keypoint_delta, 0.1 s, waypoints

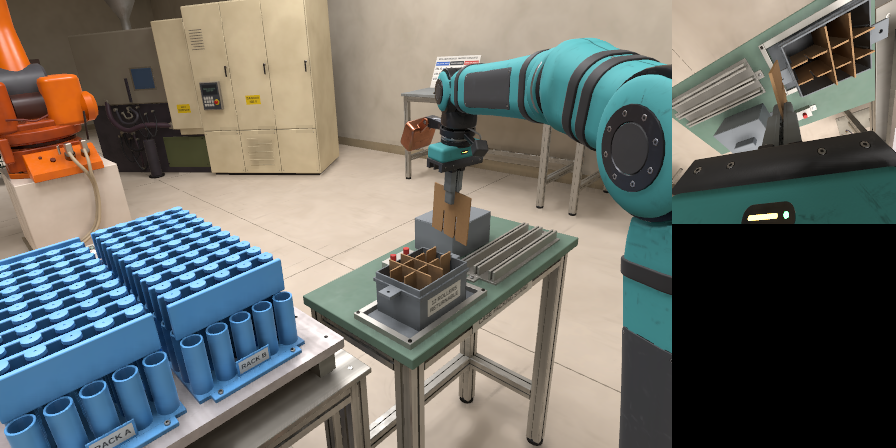R 222 340 920, -4 100 7, -88 -1 -48, 2. Camera 536, -3 38 92, 100 8 0

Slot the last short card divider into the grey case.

R457506453491499500503499498
